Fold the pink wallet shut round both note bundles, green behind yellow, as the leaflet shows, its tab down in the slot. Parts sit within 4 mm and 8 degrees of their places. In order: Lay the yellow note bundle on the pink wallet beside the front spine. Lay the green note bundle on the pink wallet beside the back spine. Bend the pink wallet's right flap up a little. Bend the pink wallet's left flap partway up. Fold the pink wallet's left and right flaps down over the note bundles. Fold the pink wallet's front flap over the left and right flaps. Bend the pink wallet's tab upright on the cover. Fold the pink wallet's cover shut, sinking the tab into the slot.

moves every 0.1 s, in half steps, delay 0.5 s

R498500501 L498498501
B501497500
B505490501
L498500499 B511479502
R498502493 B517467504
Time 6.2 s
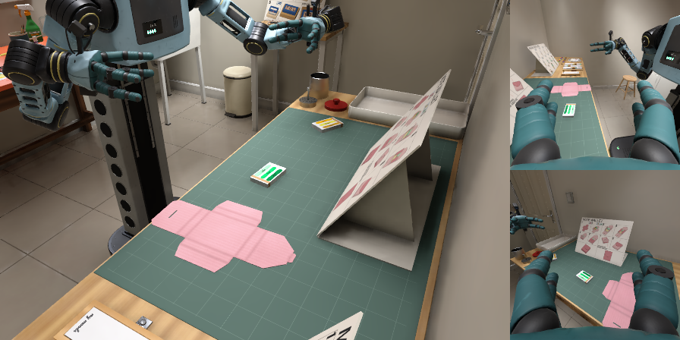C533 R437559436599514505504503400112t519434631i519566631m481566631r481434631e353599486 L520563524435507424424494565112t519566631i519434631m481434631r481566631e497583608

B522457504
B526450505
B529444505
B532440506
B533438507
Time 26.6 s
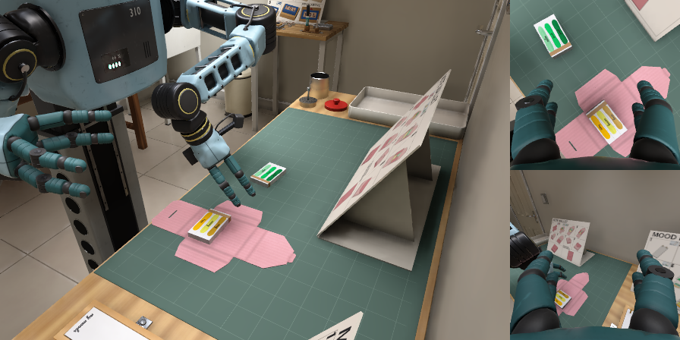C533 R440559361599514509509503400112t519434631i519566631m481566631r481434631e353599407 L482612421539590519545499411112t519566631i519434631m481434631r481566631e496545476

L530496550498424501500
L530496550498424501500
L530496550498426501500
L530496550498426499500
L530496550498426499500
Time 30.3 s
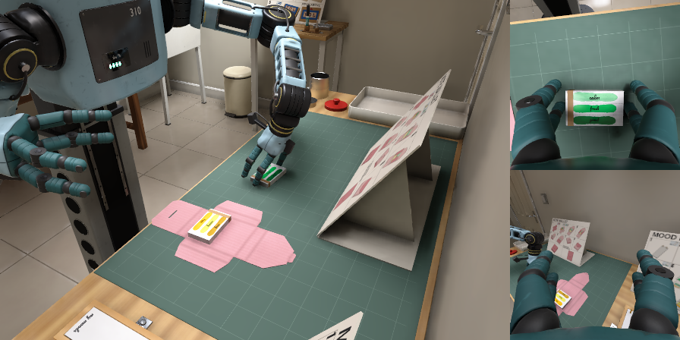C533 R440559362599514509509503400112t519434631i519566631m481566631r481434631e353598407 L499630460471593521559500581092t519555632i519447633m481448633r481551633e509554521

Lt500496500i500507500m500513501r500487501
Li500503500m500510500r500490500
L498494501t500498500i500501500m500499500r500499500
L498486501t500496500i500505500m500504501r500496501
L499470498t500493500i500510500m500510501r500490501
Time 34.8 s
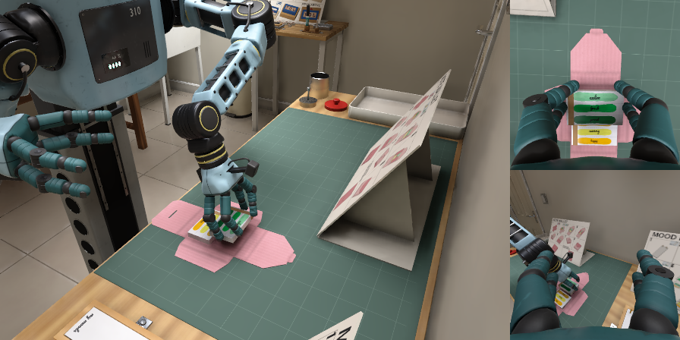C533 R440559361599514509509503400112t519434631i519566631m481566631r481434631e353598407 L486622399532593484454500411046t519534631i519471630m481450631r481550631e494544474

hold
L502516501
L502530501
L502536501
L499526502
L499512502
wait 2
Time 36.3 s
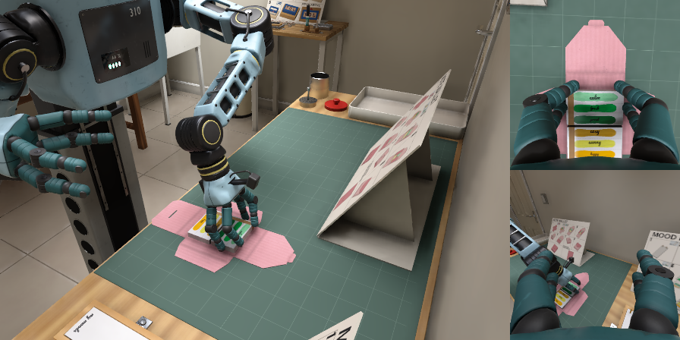C533 R440559361599514509509503400112t519434631i519566631m481566631r481434631e353598407 L486629398532593483453500411047t519534631i519471630m481450631r481550631e493547474

L499460502i500496499m500498500
L499450502
L499450504
L499460502
L499474502
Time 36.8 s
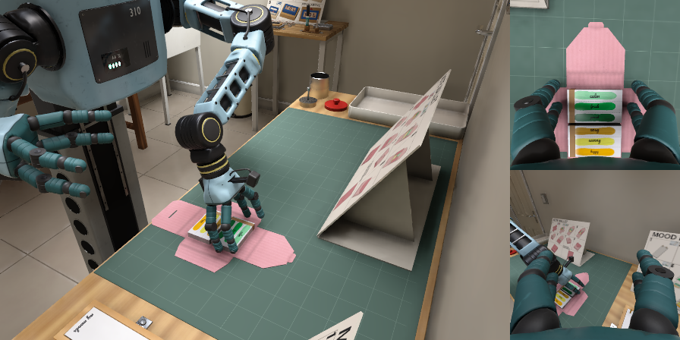C533 R440559361599514509509503400112t519434631i519566631m481566631r481434631e353598407 L486627398532593483453500412101t519559631i519442632m481440631r481559631e494547474

hold
hold
Lr500499500
hold
hold
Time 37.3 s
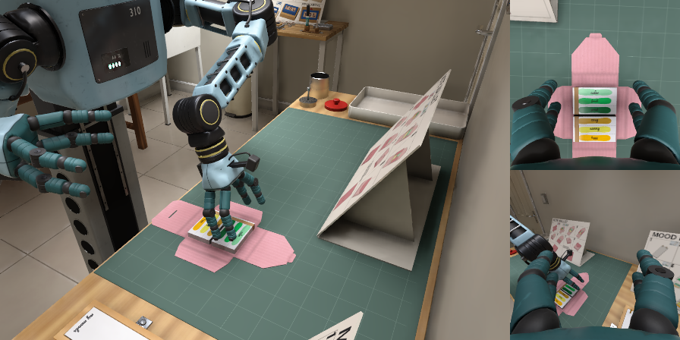C533 R440559361599514509509503400112t519434631i519566631m481566631r481434631e353598407 L486618398532593483453500412104t519560631i519440631m481439631r481561631e495542475

hold
R506508493502500507500t500512500i500488500m500488500r500512500 L494500507497502503500t500488500i500512500m500511500r500488500
R517522484504502516500 L489500511493502510500r500487500
R534542466508504529500t500511500i500489500m500489500r500511500 L478502519488504520500t500489500i500511500m500511500r500488500
R549562458511506541500t500510499i500490499m500490499r500510499 L470502525482506528500t500490494i500511495m500510498r500488492
R562576465516506552500t500511498i500490499m500490499r500510499 L463504529478508535500t500488488i500511489m500510493r500487487
R566586485519506559500t500511493i500489495m500489495r500511495 L460504532475508539500t500487487i500515485m500511488r500493491
R565592518522506562500t500515485i500488488m500488488r500512488 L457504534474508540500t500494492i500506491m500506491r500494492
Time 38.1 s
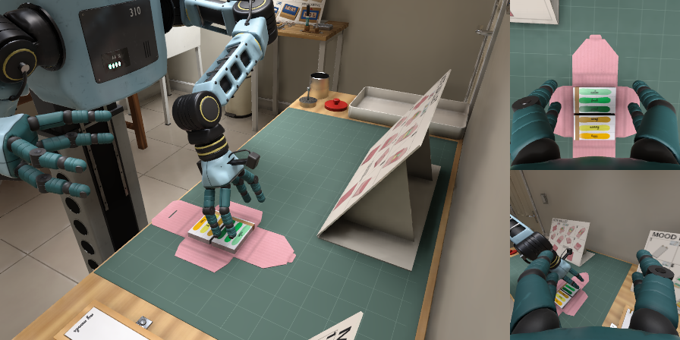C533 R440559361598515509509503400111t519437632i519564632m481564632r481436632e353598407 L486617398531593483453500412100t519558631i519442631m481441632r481558631e495541475

R562596546524508561500t500506491i500490489m500490489r500510489 L457504536474506540500t500495494i500506493m500505492r500494494
R550596572529508560500t500505493i500495492m500495492r500505492 L455504535474508540500m500506493
R541594584531506559500t500503496i500494493m500494493r500506493 L455506533472508540500t500498499i500504499m500504499r500498500e520536578
R533596588536506558500t500503499i500497500m500497500r500503500e548466426 L458508532473508538500t500494498i500510497m500510498r500492499e515536573
R533600582538506558500t500509497i500487497m500487497r500513497e565478433 L463514529475506537500t500500499i500501499m500502498r500500499
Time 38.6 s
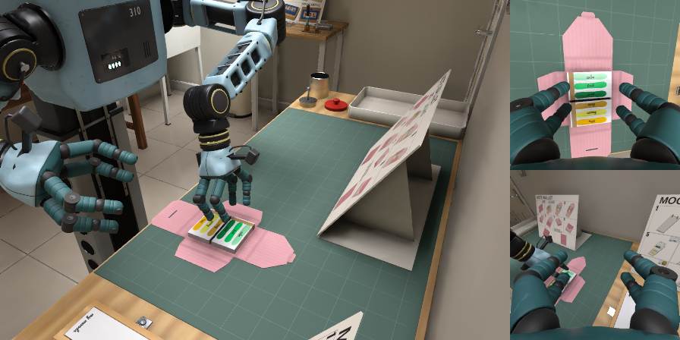C533 R450572354591541510504514401073t519456629i519546630m481546630r481454630e351592389 L479618402512595470452479415059t519537621i519461623m481459626r481538622e502544486

R536606570542506558500t500502499i500497499m500497499r500503499e586496447 L470524525482504528500t500501500r500500498
R541608559544504556500t500506497i500491496m500491496r500509496e601514466 L479534517488504521500
R545608548547504553500t500497500i500506500m500506500r500494500e609532489 L489540509
R545606540547504548500i500504499m500504499r500496499 L495540505496502505500
R539596532537504538500 L497532503
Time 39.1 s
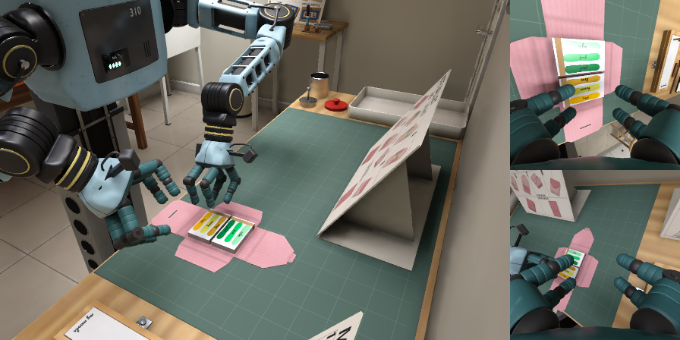C533 R461593367567572519490534406051t519467617i519534618m481534618r481466618e355582372 L470619408484587453457451424046t519531616i519469616m481467618r481532617e508551502

R526584524526502526500t500498500i500502499m500502499r500498499 L499520504
R514566516 L499510504
R506552508 Li500497501
R501534502 Li500496502
R499522502500500500500 Li500494503
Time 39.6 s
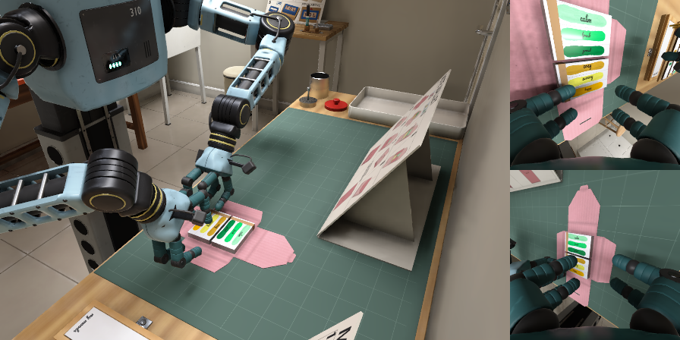C533 R469616379537583542469554421044t519470616i519530617m481530617r481470617e374585365 L466626411471579446463439430047t519532616i519469615m481468616r481532615e507558509

Li500493503
R499504502 Li500492503
Li500492504
Ri500502501m500502501 Li500491504
Li500490504
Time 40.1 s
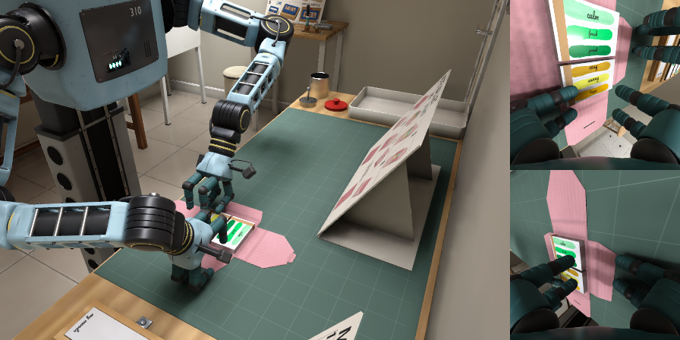C533 R472630382527581552463559428048t519468616i519532616m481532616r481468616e382589368 L466628412471579446463439430044t519532616i519472614m481468616r481532615e507559509

Ri500503501m500503501 Li500489504
hold
Li500488504
Ri500504502m500504502
Li500487504
Li500486504
Ri500504502m500504502
R501502504i500505502m500505502 Li500485504
R501500511 L499508502
R502500515 Li500484504
R504500516
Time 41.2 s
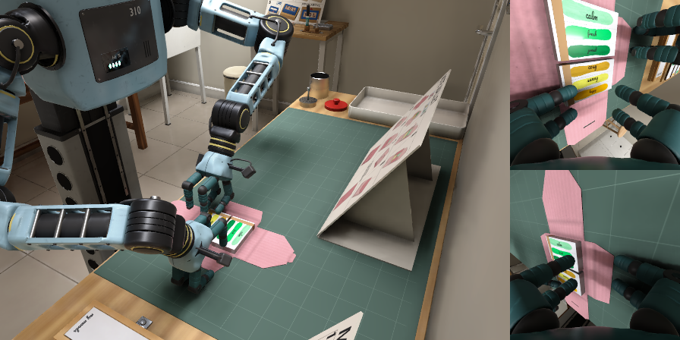C533 R472631382527581552462558428047t519468616i519531615m481531615r481468616e382589368 L466628411472579446463439430045t519532616i519471615m481468616r481532615e507559509

R503500511 Li500483504
R504500509
R502498507 Li500482504
R502496507
R501494504i500502500 Li500481503
R501492504m500502500
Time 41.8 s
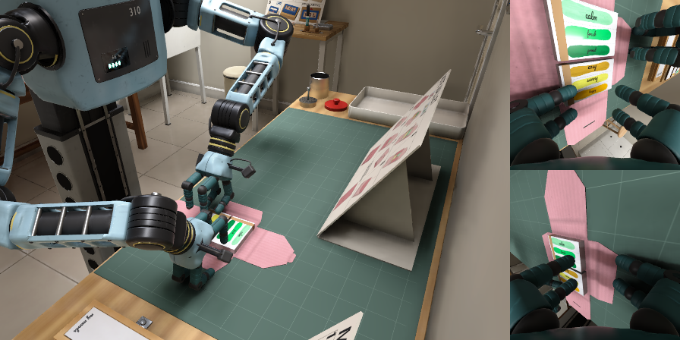C533 R472631384527581551462558428049t519468616i519533616m481533616r481468616e382590368 L466628411472579446462439430045t519532616i519470615m481468616r481532615e507559509

R501488504m500501499 Li500480503
R502482507i500500499m500499499
R504480509m500498499
R504478514m500498499 Li500480504
R508480517i500499498m500498498
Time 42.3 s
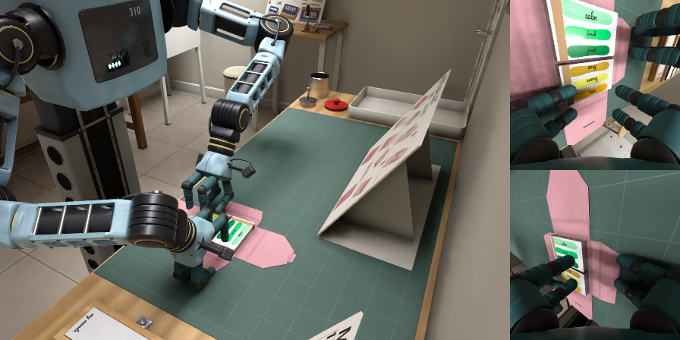C533 R473630384527581552462558428050t519468616i519534617m481534617r481468616e383590369 L465627411472579446462439430046t519532616i519470615m481468616r481532615e507559509

R509480521 Li500480504
R510482524m500498498 L499510502i500479504
R511484526i500500499
R509484519e509508507 L499502502
R505482512 L499490502
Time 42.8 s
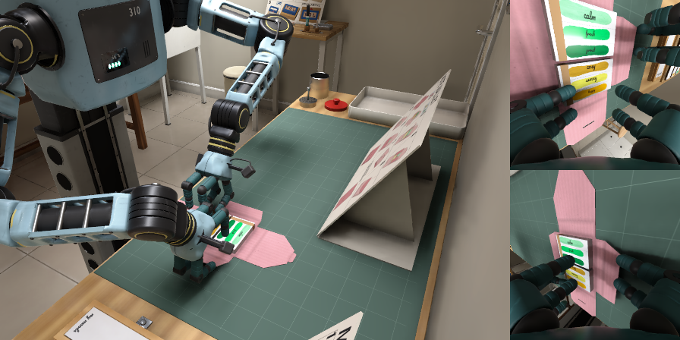C533 R473627385527581552462558428050t519468616i519534617m481534617r481468616e383589368 L465627411472579446462439430047t519532616i519469615m481468616r481532615e507558509

R508484508 L507484504i500479503
R516490511i500502501m500501501 L520484510502500501500
R531498521i500501501 L542488522
R547504532498502501500 L559492542504500499500i500487499
R552512536 L565502556504500499500i500494498
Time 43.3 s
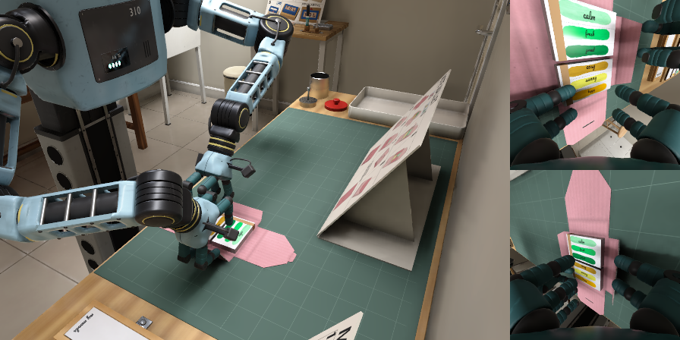C533 R475623389527581552462559428047t519468616i519531615m481531615r481468616e385589368 L465627411472579446462439430048t519532616i519468616m481468616r481532615e507558508

R549522533 L558514566i500505496
R535528524498500499500 L541526559i500508495
R517530513 L523534542
R505526505 L511532522
R499520502 L504524509i500501499
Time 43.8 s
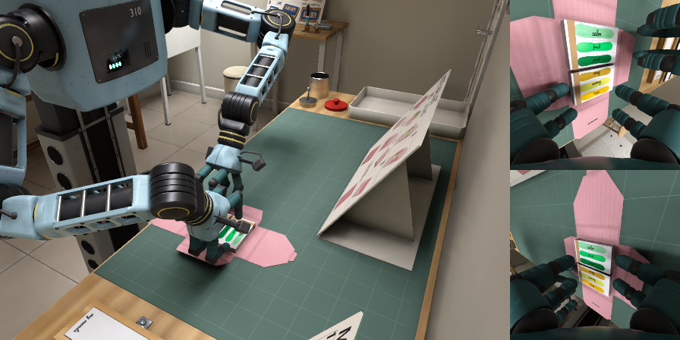C533 R481622392527581552462558428048t519468616i519532616m481532616r481468616e390591369 L472624415472580447463440429057t519532616i519459621m481468616r481532615e508556512

L499514502
Rm500502501
Rm500504502
R499504502
Rm500505503
